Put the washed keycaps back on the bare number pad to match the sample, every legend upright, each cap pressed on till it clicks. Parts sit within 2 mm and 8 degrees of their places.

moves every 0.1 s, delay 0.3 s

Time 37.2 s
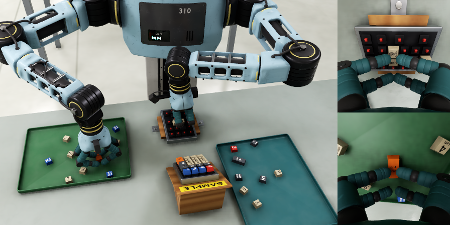C545 R450695396503600494594500534006t519489608i519511608m481509607r481490607e390629448 L509689432508600501483500599006t519511609i519489609m481493610r481507609e581629425

R501496501t500504498i500494496m500498499r500502499 L500509500t500500501i500501500m500503498r500497498
R501492501i500493496m500497499r500502499 L500508500t500495496i500509493m500512491r500489491
R505488504499501500500t500505497i500492495r500503498 Lt500491493i500515488m500517484r500483485
R511484509m500497498 L501505500t500491493i500515488m500518483r500483484
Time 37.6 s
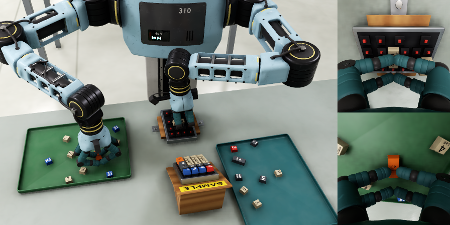C545 R450695396502600494594500534006t519489609i519511609m481507606r481493607e390629448 L510690432508600501483500599000t519506608i519494608m481494610r481506610e581630425

R523482518500503500500 L501498500
R534481528500504500500i500493495m500498499r500502499 L502490500i500514490m500517484
R546482537500505500500t500504498i500493496m500499500r500501500 L508486497t500491495
R554483545500505500500i500494496e521494478 L517485493t500491494
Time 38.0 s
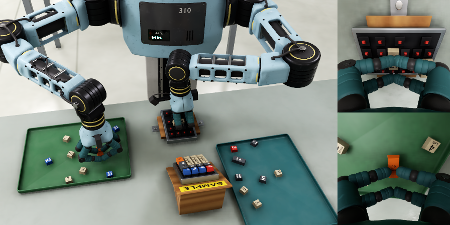C545 R452691398502600493594500533006t519489609i519511609m481506606r481493606e390628448 L509691432507600501483500599000t519505605i519496605m481495609r481505609e581630425

R559487549500506500500m500499500e527495473 L534490484500501500500t500495496i500508492m500511489r500489489
R560493551500506500500t500503499i500495497m500501500r500500499e536496469 L551495474t500503500i500498499m500499497r500500497
R561497551500506499500r500499500 L567498464500502500500t500509502i500490502m500491500r500509500
R560499550500506499500i500496497m500501500 L578500458500502500500t500509502i500490502m500490500r500509501
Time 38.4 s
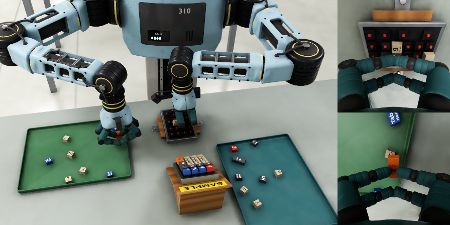C545 R466686409502600492596501528006t519489609i519511609m481506607r481493607e394627444 L512687430508600501483500599000t519505607i519496607m481495609r481505609e583629426

R556501547500505499500r500499501 L578505458500502500500m500492501e556495542
R550503542500505499500t500502499i500496498m500501501 L572510462500502500500r500504501
R538504533i500497498 L556511471
R526504523500503499500 L539509480499501499500
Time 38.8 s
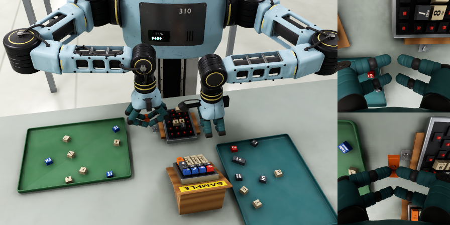C545 R485685425501600491598501521006t519489610i519511609m481508607r481492607e406626434 L533687419507600502485499599010t519514609i519487609m481487609r481512609e601627435

R514503514r500499500 L522506489499501499500
hold
hold
hold
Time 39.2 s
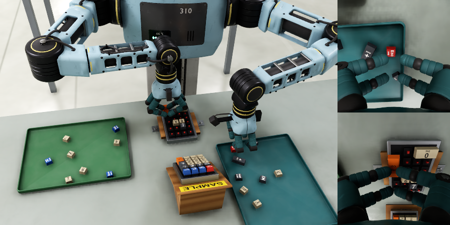C545 R498686435501600491599501517006t519489610i519511609m481508608r481492608e421627427 L551690409506600502487499599014t519515609i519485609m481485609r481515609e613627446

hold
hold
Rt500502498
R499500501 L498499501
R498500501
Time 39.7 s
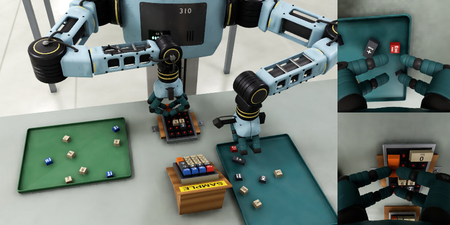C545 R499686436501600491599500517006t519489610i519511609m481508608r481491608e423628426 L553691408507600501487500599014t519515609i519485609m481485609r481515609e614627447

Ri500496498r500501500 L498499501
Rt500503498i500496497m500499499
Rr500502499
hold
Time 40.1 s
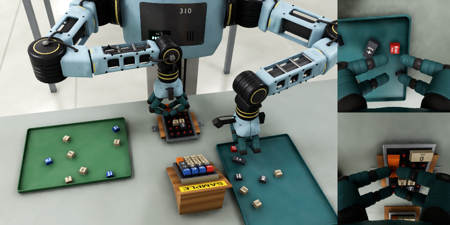C545 R499686436501600491599500517006t519489609i519511609m481508608r481491608e423628426 L553691408507600501487500599014t519515609i519485609m481485609r481515609e614627447

hold
R499505501 L498502502500499498500t500495500i500505500m500505500r500495500
R499509501r500499500 L497504503500499497500
R498511501 L498507503500499497500t500495500i500505500m500505500r500495500
R499510501 L498508502t500495500i500505500m500505500r500495500
R499506501 L499509502t500495500i500505500m500505500r500495500
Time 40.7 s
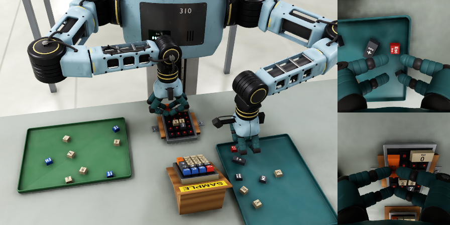C545 R498686436501600491599500517006t519489609i519511609m481508607r481492607e423628426 L552691409507600501487500599012t519514609i519486609m481486609r481514609e613627447

Rt500502499i500497498 L499509501t500495500i500505500m500505500r500495500
R499499501t500501499i500499499 L501507500t500499499i500502499m500502499r500498499
R499496501t500499500i500501500m500501500r500499500 L502504499t500495496i500508494m500508494r500492494
R499494501t500497500i500502500m500503500r500498500 L506504498t500491493i500513489m500514488r500486488
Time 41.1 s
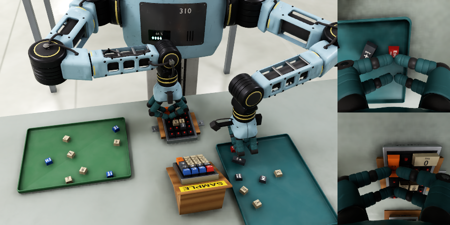C545 R498690436501600491599500517006t519489609i519511609m481508607r481492607e423630426 L552693409510599502486500599000t519507609i519492609m481492609r481508609e612628445

R500494500t500501500i500499500m500497502r500503502 L508503496t500489491i500516486m500517485r500483484
Rt500501500i500499500m500497502r500503502 L511502495
R501499500t500501500i500499500r500504502 L511501495m500515486
R500502501t500502499i500497498m500498499r500502499 L509501496t500490493
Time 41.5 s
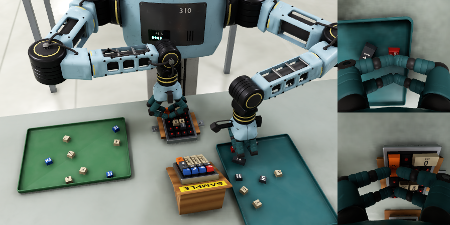C545 R498689437501600491599500517007t519488609i519512609m481508607r481491607e423629426 L552695409510600501487500599000t519505607i519495607m481495608r481505608e613629446

R500504501t500507495i500490493m500491493r500509493 L507501497
R500507501t500505500i500495500m500497500r500503499 L504497499
R500509501t500504502i500497502 L502493500t500491493i500515488r500485485
R500509501t500501500i500499500m500497498r500504498 L499488501500500501500t500495496i500510492m500510491r500490490
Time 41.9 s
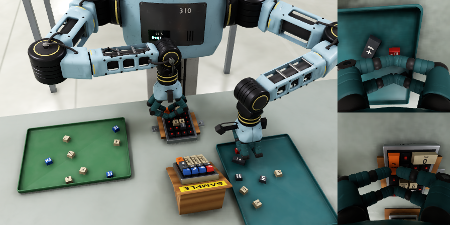C545 R498688436501600491599500517005t519489609i519511609m481507609r481493610e423629426 L556695407510600501486500599000t519505607i519495607m481495608r481505608e614628447

R499507501t500505496i500491493m500488491r500512491 L497486502500500503500t500504499i500499498m500499497r500501497
R499507501t500509492i500485487m500483484r500518484 L497489502t500510502i500491502m500491501r500509501
R499504501t500510493i500485488m500482483r500518483 Li500490502m500491501r500510501
R500497501t500509494
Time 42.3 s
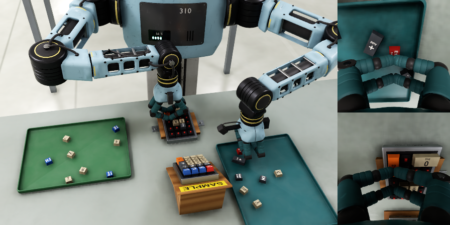C545 R498690436501600491599500517000t519494608i519506608m481506610r481494610e423630426 L557693407509600501486500599000t519505607i519495607m481495608r481505608e614628448

R498490500 Lm500496501
R492486497499505500500
R482486492500513500500m500483484r500517484
R463491484500528500500t500505496i500491493m500489489r500511489e464493514
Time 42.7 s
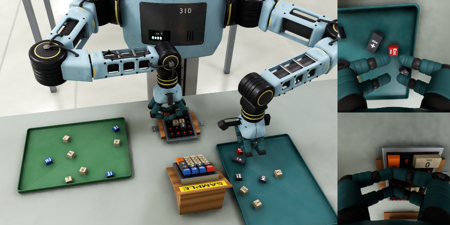C545 R498691436501600492599500517000t519495606i519505606m481505609r481495609e423630426 L556691407507600501486500599011t519514609i519486609m481487609r481514609e615627449

R444496475501542500500t500497500i500502499m500500496r500500496e449493524 L499499501
R425498467500556500500t500491502i500509502m500509500r500491500 Le499500499
R413499463501565500500t500491502i500510502m500510500r500491500
R407499462500571500500m500508501
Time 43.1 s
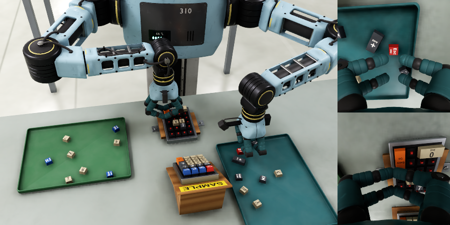C545 R494687434500600491600500505000t519495607i519505607m481505609r481495609e418629428 L556691407507600501486499599013t519515609i519485609m481485609r481515609e615627449

R406500463500574500500i500504501m500504501
R407500464500575501500
R410501466501574501500
R417506469501569501500
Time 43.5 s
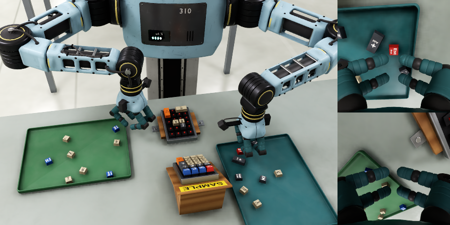C545 R468687422496600494581499442012t519486609i519513609m481514609r481487609e396627442 L556691407507600502486499599013t519515609i519485609m481485609r481515609e615627449

R427510472500562501500
R445511479500548501500
R462509486499533501500
R479505492499519501500
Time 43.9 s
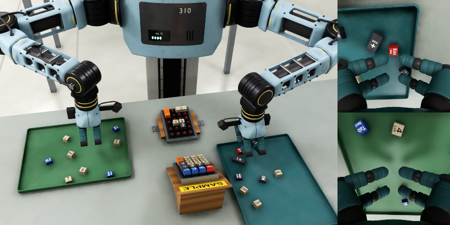C545 R439687410494600500513501401014t519485609i519515609m481515609r481485609e383627458 L556691407507600502486499599013t519515609i519485609m481485609r481515609e615627449

hold
hold
hold
hold
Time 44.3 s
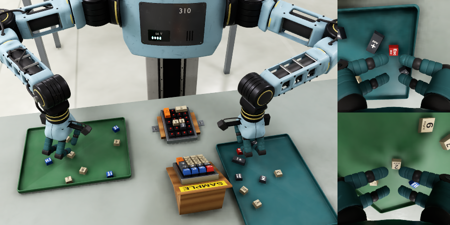C545 R424690405494600503468501405014t519485609i519515609m481515609r481485609e380628463 L556691407507600502486499599013t519515609i519485609m481485609r481515609e615627449

hold
hold
R501499501
L501500501
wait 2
R501500501 L502505501499499500500
L502511501
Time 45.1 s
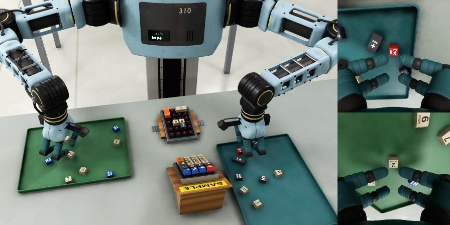C545 R424690404493600503466500406014t519485609i519515609m481515609r481485609e380628463 L556691407507600502486499599013t519515609i519485609m481485609r481515609e615627449

L502514501
L501512501
L501508501
Lt500495500i500505500m500505500r500495500
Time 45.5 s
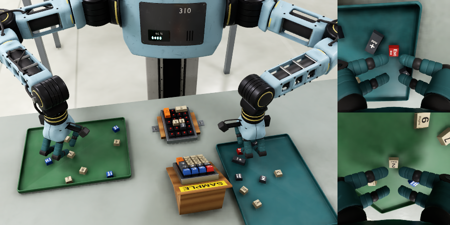C545 R424691404493600502466500406014t519485609i519515609m481515609r481485609e380628463 L556693407507600501486500599013t519515609i519485609m481485609r481515609e615628449

L500502501
L500501501r500495500
Lt500498498i500504497m500503498r500497498
hold
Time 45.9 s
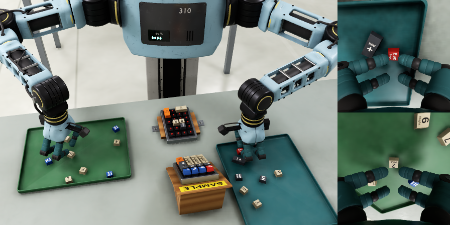C545 R424691404493600503466500406014t519485609i519515609m481515609r481485609e380628463 L557695407507600501486500599009t519512609i519487609m481487609r481513609e615629449

Lm500501498
Li500503498r500500499
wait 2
L500499501
L500498501
L500495501
L500492502500499500500t500498499i500504498m500501500r500499500
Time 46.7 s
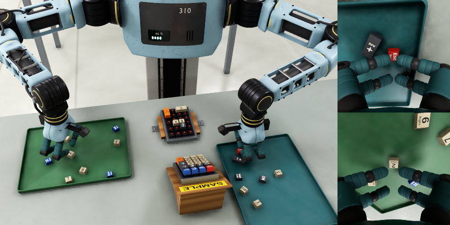C545 R424691404493600503466500406014t519485609i519515609m481515609r481485609e380628463 L556696407507600501486500599008t519512609i519488609m481491607r481510607e615629449

L498488503500494500500
L495484505500487500500t500497499i500504498m500502499r500498499
L489482509500474500500i500505498m500502499r500498499
L482482514500461500500t500496498i500506497m500503499r500497499
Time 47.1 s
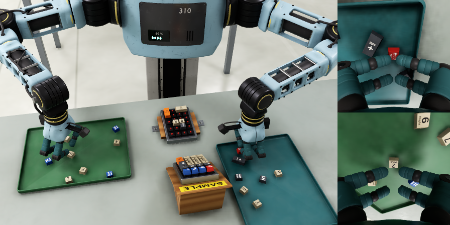C545 R424691404493600503466500406014t519485609i519515609m481515609r481485609e380628463 L556694407507600501485500599006t519511608i519489608m481491607r481509607e615629449

L475482518500447500500t500495497i500507496m500503498r500497498e490494488
L469483520500438500500i500508495m500503498r500497498e489493486
L466488520500433500500t500494497m500504498r500496498
L464493520501430500500t500495497m500503499r500497499
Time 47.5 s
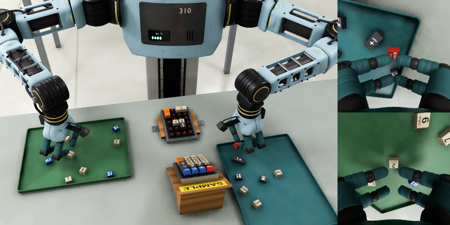C545 R424691404493600503466500406014t519485609i519515609m481515609r481485609e380628463 L552688410506600503456500590005t519511609i519489609m481493606r481507606e615627448

L463497518501429500500i500507495m500501499r500498499
L462499516501429500500t500496498i500506496m500501500r500499500
L462500513501430500500t500497498m500499500r500501500e480500482
L462500511500430501500i500505497
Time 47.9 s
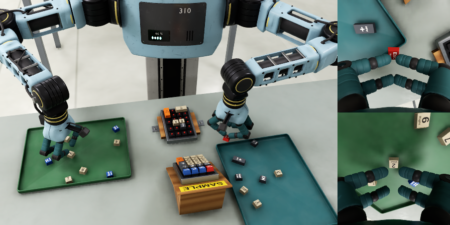C545 R424691404493600503466500406014t519485609i519515609m481515609r481485609e380628463 L541685416503600506407501536005t519510609i519489609m481494606r481507606e610626443

L462500509500429501500t500498499i500504498m500499501r500501501
L463499507500429501500
L465500505501429501500
L467501504500430501500
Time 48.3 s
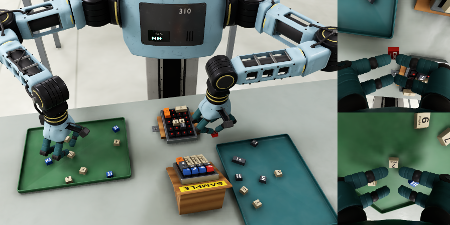C545 R424691404493600503466500406014t519485609i519515609m481515609r481485609e380628463 L529685420498600507409501459005t519510609i519489609m481493606r481508607e604626437

L471503503500435501500
L476504502500442501500i500503498m500499500r500501500
L483503501500455501500
L489502501500469501500
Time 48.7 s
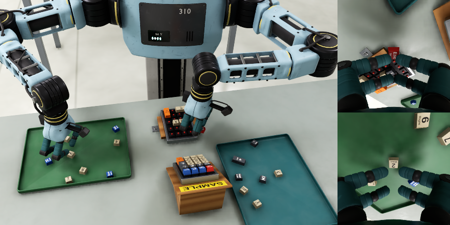C545 R424691404493600502466500406014t519485609i519515609m481515609r481485609e380629463 L517685421493600503464500407005t519510609i519489609m481492607r481508608e597627432

L494501501500482501500
Lr500499500
L500500501i500504498m500501500
Li500504497
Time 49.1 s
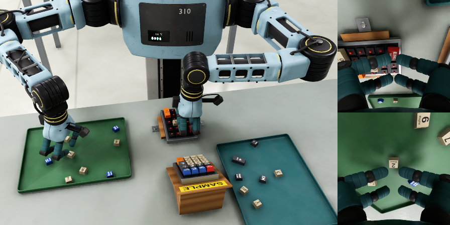C545 R424691404493600503466500406014t519485609i519515609m481515609r481485609e380629463 L511686421492600499513500401005t519510609i519489609m481492607r481509608e592628429

hold
hold
R500504501500501500500 L500505501i500503498r500501500
R500510502500503500500e501499498 L499510501499501500500m500499500
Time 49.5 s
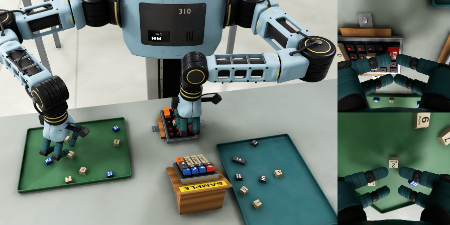C545 R424691404494600503466500406014t519485609i519515609m481515609r481485609e380629463 L510686421491600499517501402005t519510609i519489609m481492607r481508608e591629429

R500513502 L499512501t500498499
R500512501 L499510501
L500506501
R501504501t500505500i500495500m500495500r500505500
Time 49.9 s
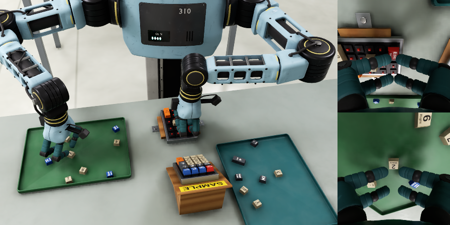C545 R424693404494600503464500407014t519485609i519515609m481515609r481485609e380629463 L510688421491600499517500401005t519510609i519489609m481492607r481509608e591629429

L501499501t500499500i500501500
Rt500503500i500498500m500498500r500502500 L501497501t500501500i500499500m500499500r500501500
Rt500502498i500496497m500497497r500503497 L501495501t500503500i500497500m500498500r500502500
Rr500502498 L502494501t500499500i500501500m500503502r500496502
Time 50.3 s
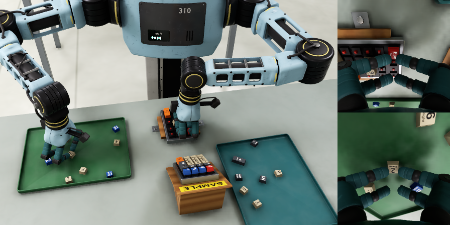C545 R424695404494600503463500407009t519487609i519513609m481513609r481488609e381629463 L510690421492600498517500401005t519510610i519489609m481491607r481509608e591630429

Rt500503499i500495498m500496498r500503499 L502496501t500499500i500501500r500496502
Rt500503499r500503499 Lt500499500i500501500m500504501r500496501
R501499501i500495498m500497499 L501502501t500497498i500504498m500503498r500497498
R501498501t500504498i500494497m500497499r500503499 L501504501t500492494i500511492m500509492r500491492
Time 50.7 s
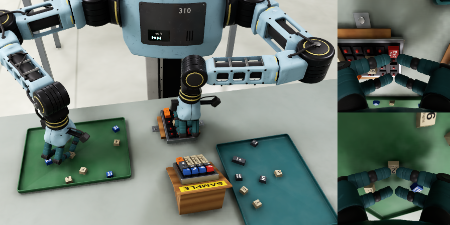C545 R424695404494600503463500407006t519489608i519511608m481509607r481491607e381629463 L510689421491600498517500401007t519511610i519488609m481492609r481508609e591630429

R501495501i500493496r500503498 L501507501t500489491i500516487m500515486r500485486
R501492502t500505497m500497498r500503498 L501509501t500490492i500515487m500516485r500484485
R504487503500497501500i500492495m500496498r500504498 L501509501t500492494i500512490m500515486
R510484505500492501500m500497498r500503498 L500507501t500492495m500515487
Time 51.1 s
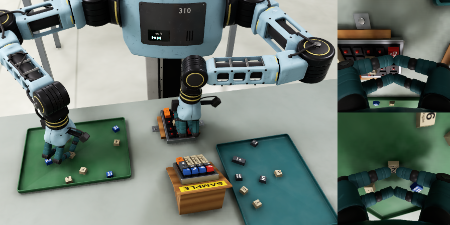C545 R424695404494600503463500407006t519489609i519511609m481507606r481493607e381629463 L510689421491600498517500401000t519506606i519494606m481495608r481505608e591630429

R520482508500484500500i500493495m500498499r500502499 Li500512491
R531481511500476500500t500504498i500494496m500499500 L501503502
R541482514500469500500r500501500 L501497502
R548483517500464501500t500503498i500495497m500499500 L502490501
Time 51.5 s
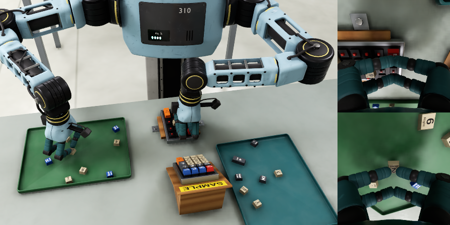C545 R425691405493600502468500405006t519489609i519511609m481506606r481494606e381628463 L510691421492600498517500401000t519505605i519495605m481495607r481505608e591631429

R553488519500460501500t500503498m500500499r500501500 L508486499500496501500
R555493520500459500500t500502499m500501500r500499500e517497472 L519485495500490500500
R556497520501458500500i500496498 L538490489500479500500t500496497i500507494m500510491r500490491e532492518
R557499520501458500500 L556495481500468500500t500504501i500498500m500499498r500501498e545493529
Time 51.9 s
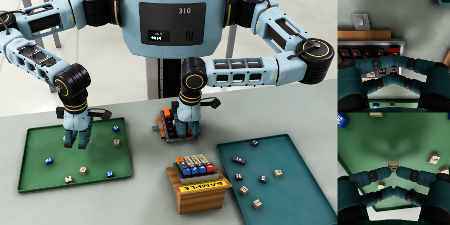C545 R438686409492600499502500400006t519489609i519511609m481506607r481493607e382627459 L510690421492600498517500401000t519505606i519495606m481495607r481505608e591630429

R558499521501458500500 L571498472500458500500t500509502i500491502m500491501r500509501e551494538
R559500522500459500500 L579499465500451499500t500509503i500490503m500490502r500509502
R559500522500459500500 L578499457501447499500t500506502r500507502
R559500522500459499500 L571500449501444499500m500496501r500504501
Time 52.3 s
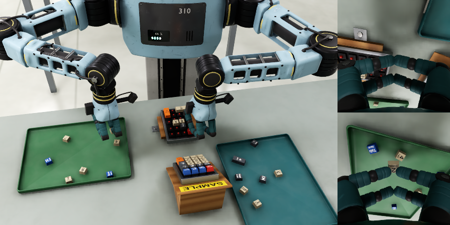C545 R456685416492600496547500412005t519489609i519511609m481507607r481492607e389626449 L523687417492600496540500408000t519508607i519494606m481494607r481507607e600628434

R559500523500458499500 L559500440501444499500
R559500523500458499500 L547500432500444499500
R560500524500458499500e554498472 L533501425500444498500
R559500525500459499500e555498476 L521503419500444498500e465501466
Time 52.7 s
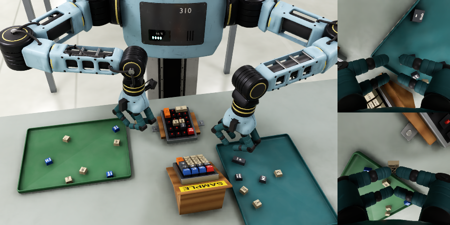C545 R475684422494600493582501443005t519489609i519511609m481507607r481492607e401627437 L547687402495600494584501446014t519515609i519485609m481485609r481514609e613627447

R555501524500462499500 L509506420499448499500e453501458
R549502522500466499500 L502509426499454499500
R538503518500474499500 L498509442498464499500
R526503513500482499500 L496506460498475499500
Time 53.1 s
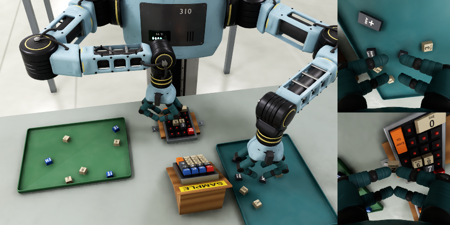C545 R495685430498600491599501486005t519489609i519511609m481507607r481492607e418627428 L559688378500600495600500506014t519515609i519485609m481485609r481515609e609628442

R514502508500490499500 L496503478498486499500
hold
hold
hold
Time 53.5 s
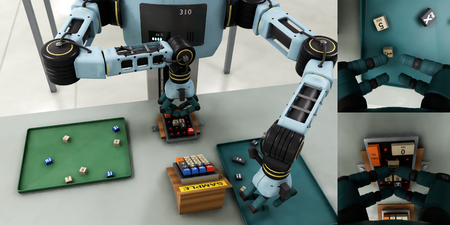C545 R507686435500600491599501515005t519489609i519511609m481507607r481492607e432627424 L559691360502600496590500543014t519515609i519485609m481485609r481515609e594629431

hold
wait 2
L499499501
R498500501
L498499501
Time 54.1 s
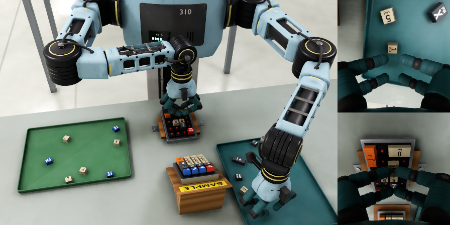C545 R508686436501600491599500517005t519489609i519511609m481507607r481492607e433628424 L559691358503600494589500546014t519515609i519485609m481485609r481515609e591629429

hold
hold
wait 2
R500505501 L499504502499502500500
R501510501 L498510502499503500500
